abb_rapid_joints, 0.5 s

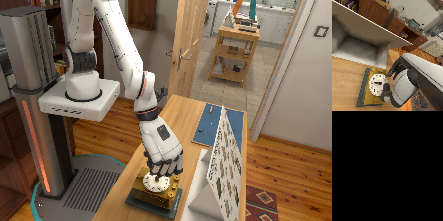R joints 46 18 111 6 28 -31, 487 -383 967, -15 8 -99, 83 -53 -17, 12, tips 24 43 155, 25 91 157, 9 62 105, -14 57 94, -31 56 84. Torso joints 564. Base. Camera 521 -917 1537, -5 84 -54, 99 13 10
MoveAbsJ [45.7,18.2,111.2,6.2,28.2,-31.4], vmax, fine, tool0;
g_MoveTo 12.2;
Set_thumb [24.2,42.9,155.0];
Set_index [24.8,90.9,156.7];
Set_middle [9.1,62.0,104.8];
Set_ring [-13.9,57.0,94.2];
Set_little [-30.5,55.5,84.4];
Set_torso [563.6];
Set_base [0.0,0.0,0.0];

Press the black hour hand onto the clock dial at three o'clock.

MoveAbsJ [50.2,19.8,111.7,34.4,32.6,-80.3], vmax, fine, tool0;
g_MoveTo 11.6;
Set_thumb [24.3,43.2,155.0];
Set_index [24.8,90.7,156.6];
Set_middle [9.1,62.1,105.0];
Set_little [-30.2,55.4,83.8];
